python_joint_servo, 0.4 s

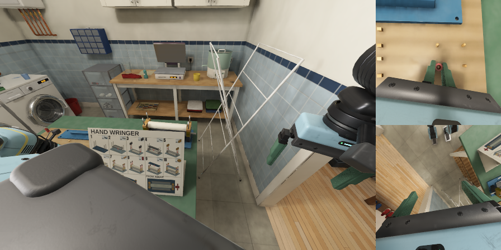R joints 101 29 -62 116 -76 115 -90, 346 -116 1193, 0 0 -100, 0 100 0, 110. L joints 61 90 -117 48 10 38 -90, 215 829 849, 49 8 -87, 15 -99 -1, 16. Torso joints 506. Base. Head 27 40. Camera 105 39 1441, 68 35 -64, 45 -89 0
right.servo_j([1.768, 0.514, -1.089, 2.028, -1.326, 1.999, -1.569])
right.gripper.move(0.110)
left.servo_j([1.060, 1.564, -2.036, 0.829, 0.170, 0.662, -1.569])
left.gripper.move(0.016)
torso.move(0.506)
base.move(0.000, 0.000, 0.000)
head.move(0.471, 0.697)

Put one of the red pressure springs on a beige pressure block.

left.servo_j([1.089, 1.613, -1.990, 0.880, 0.050, 0.650, -1.501])
left.gripper.move(0.007)
